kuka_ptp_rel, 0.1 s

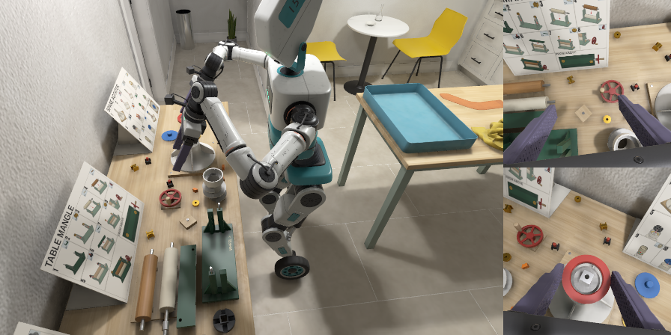R joints 89 33 -74 118 -113 87 59, 496 -44 1038, 52 23 -82, 40 -92 -1, 76. L joints 93 60 -60 115 -98 106 58, 479 301 1109, 44 6 -90, 13 -99 0, 100. Torso joints 349. Base. Camera 269 1071 1791, -4 -72 -69, -100 5 1

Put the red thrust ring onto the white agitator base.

R: PTP_REL {A1 -0.94, A2 0.29, A3 -0.58, A4 0.46, A5 -1.14, A6 -0.60, A7 0.24}
R: GRIP(66.4)
